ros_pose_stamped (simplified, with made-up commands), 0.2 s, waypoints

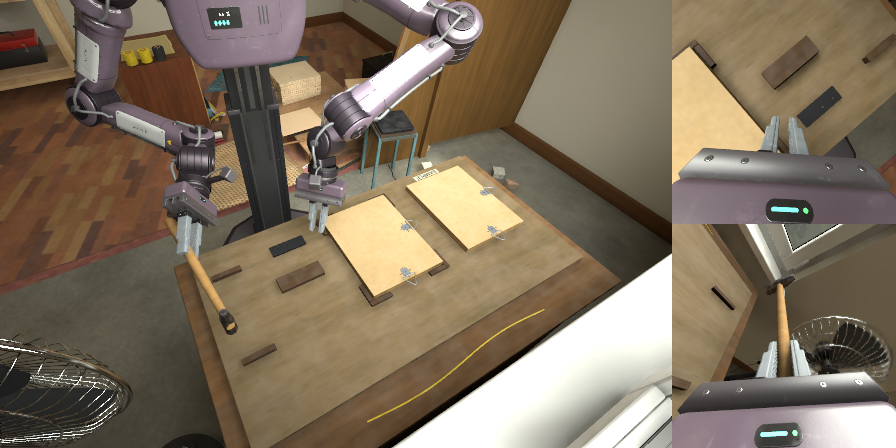R 500 -194 189, 96 -17 -23, 16 -35 92, 18. L 421 77 83, 32 -21 -93, -55 -84 0, 13. Base. Camera 945 -49 716, -62 21 -76, 29 96 2
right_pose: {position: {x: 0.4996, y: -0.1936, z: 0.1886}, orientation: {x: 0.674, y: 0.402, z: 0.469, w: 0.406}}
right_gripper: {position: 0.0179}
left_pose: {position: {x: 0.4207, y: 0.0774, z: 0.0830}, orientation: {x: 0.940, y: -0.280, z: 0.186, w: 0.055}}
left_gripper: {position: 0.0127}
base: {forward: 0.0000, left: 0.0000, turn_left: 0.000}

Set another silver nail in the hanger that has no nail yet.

right_pose: {position: {x: 0.4996, y: -0.1939, z: 0.1891}, orientation: {x: 0.672, y: 0.399, z: 0.472, w: 0.407}}
right_gripper: {position: 0.0121}
left_pose: {position: {x: 0.4162, y: 0.0298, z: 0.0781}, orientation: {x: 0.961, y: -0.152, z: 0.229, w: 0.035}}
base: {forward: -0.0001, left: -0.0001, turn_left: 0.000}
